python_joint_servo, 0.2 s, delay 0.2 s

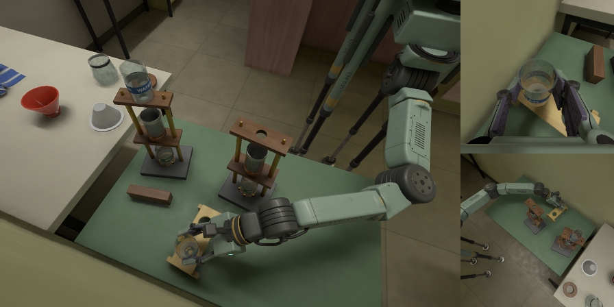R joints -4 79 74 68 103 47 3, 868 -482 877, 35 -72 -60, -90 -44 1, 53. Torso joints 617. Base. Camera 948 -372 1476, -53 -14 -84, -30 95 4
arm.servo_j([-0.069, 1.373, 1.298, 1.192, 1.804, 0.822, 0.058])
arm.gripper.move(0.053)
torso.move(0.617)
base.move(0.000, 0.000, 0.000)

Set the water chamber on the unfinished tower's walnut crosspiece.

arm.servo_j([-0.067, 1.451, 1.258, 1.199, 1.759, 0.888, 0.042])
arm.gripper.move(0.044)
